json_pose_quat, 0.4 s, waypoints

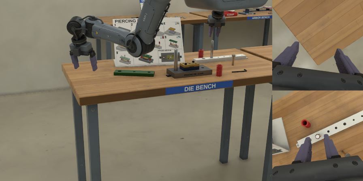R 581 -556 174, 36 -21 -91, -52 -86 -1, 34. L 559 317 117, 11 -22 -97, -88 -48 1, 94. Base. Camera -956 1050 566, 78 -53 -32, -56 -83 -1
{"right": {"position": [0.581, -0.556, 0.174], "rotation": [0.055, 0.941, -0.263, 0.206], "gripper": 0.034}, "left": {"position": [0.559, 0.317, 0.117], "rotation": [0.069, 0.855, -0.504, 0.104], "gripper": 0.094}, "base": [0.000, 0.000, 0.000]}

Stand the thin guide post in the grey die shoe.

{"right": {"position": [0.596, -0.564, 0.120], "rotation": [0.059, 0.939, -0.263, 0.211]}, "left": {"position": [0.558, 0.317, 0.116]}}
